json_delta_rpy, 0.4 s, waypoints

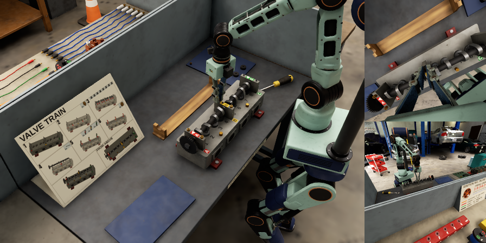R 395 48 169, -1 0 -100, -52 -86 1, 9. Base. Camera 159 1109 1140, 24 -65 -72, -94 -34 0

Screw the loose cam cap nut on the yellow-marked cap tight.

{"arm": {"position": {"x": 0.0, "y": 0.6, "z": -0.1}, "rotation": {"roll": -0.2, "pitch": -0.2, "yaw": -50.9}, "grip": 0.00}, "base": {"forward": -0.1, "left": 0.2, "turn_left": 0.0}}
